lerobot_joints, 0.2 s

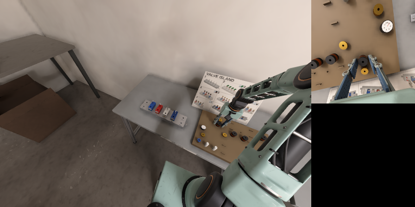R joints 22 44 13 102 -16 36 5, 516 -107 30, 0 0 -100, 9 100 0, 41. Torso joints 437. Base. Head 24 50. Camera -10 166 695, 59 26 -77, 40 -92 0
{"j1.pos": 22.5, "j2.pos": 43.7, "j3.pos": 13.1, "j4.pos": 102.3, "j5.pos": -15.7, "j6.pos": 35.7, "j7.pos": 4.8, "grip.pos": 30, "t1.pos": 436.8, "forward.pos": 0.0, "left.pos": 0.0, "turn_left.pos": 0.0, "pan.pos": 23.7, "tilt.pos": 50.1}

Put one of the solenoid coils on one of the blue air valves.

{"j1.pos": 22.4, "j2.pos": 43.7, "j3.pos": 13.0, "j4.pos": 102.3, "j5.pos": -15.6, "j6.pos": 35.7, "j7.pos": 5.2, "grip.pos": 15, "t1.pos": 436.8, "forward.pos": -0.1, "left.pos": -0.2, "turn_left.pos": 0.0, "pan.pos": 23.7, "tilt.pos": 50.1}
